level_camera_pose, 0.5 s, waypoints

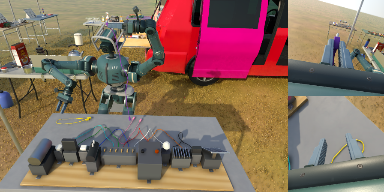R -592 761 1018, -34 77 -55, -85 0 52, 42. L -171 164 968, -100 -2 1, 1 0 100, 12. Base. Camera 894, 1 52 85, 100 -2 0
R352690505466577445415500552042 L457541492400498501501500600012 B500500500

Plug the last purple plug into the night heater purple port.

L457541492400498501501500600000 B528448500
